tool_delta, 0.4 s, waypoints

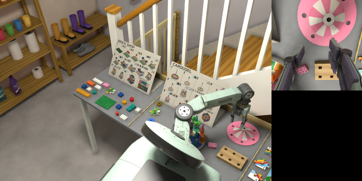R 521 1314 1122, -1 100 -1, 75 0 -66, 52. Base. Camera 1448, -4 67 74, 100 6 0

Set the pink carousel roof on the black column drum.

R557534550500501488500 B500500500
